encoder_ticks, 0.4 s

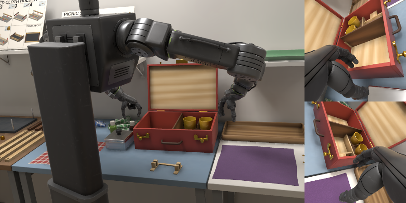R joints 49 69 -74 98 102 -41 -50, 459 -286 982, 0 0 -100, 47 88 0, 66, tips 13 0 104, 20 79 105, 5 78 106, -8 34 55, -18 33 50. L joints 22 62 -63 125 26 -44 34, 375 168 944, 1 0 -100, -80 60 -1, 52, tips 12 -7 104, 20 -72 105, 5 -72 105, -8 -34 55, -18 -32 50. Torso joints 894. Base. Camera -725 -876 1468, 74 61 -29, 61 -78 -8
2602,2838,1203,3163,3209,1586,1477,66,13,0,104,20,79,105,5,78,106,-8,34,55,-18,33,50,2295,2754,1329,3465,2338,1546,2432,52,12,-7,104,20,-72,105,5,-72,105,-8,-34,55,-18,-32,50,894,0,0,2048

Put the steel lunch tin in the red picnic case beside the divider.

2603,2837,1202,3162,3209,1585,1477,66,12,0,104,20,79,105,5,79,106,-9,34,55,-18,33,50,2195,2866,1322,3469,2278,1695,2446,52,12,-7,104,20,-71,105,5,-72,105,-8,-34,55,-18,-32,50,894,0,0,2048
